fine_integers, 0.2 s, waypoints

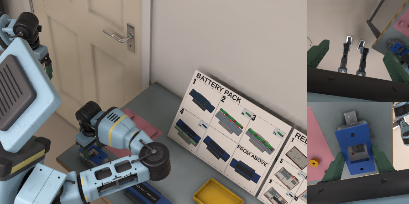R 394 -200 911, -1 0 -100, -96 30 1, 56. L 466 60 1155, 0 0 -100, 0 -100 0, 110. Base. Camera -590 -871 2437, 63 27 -73, 42 -91 2
39362,-19975,91053,18632,-25253,-72,5561,46635,6044,115478,31414,1,34,11000,0,0,0

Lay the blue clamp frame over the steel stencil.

39403,-19930,90940,18636,-25254,-71,4994,46631,6045,115472,31415,1,34,11000,-3,0,0
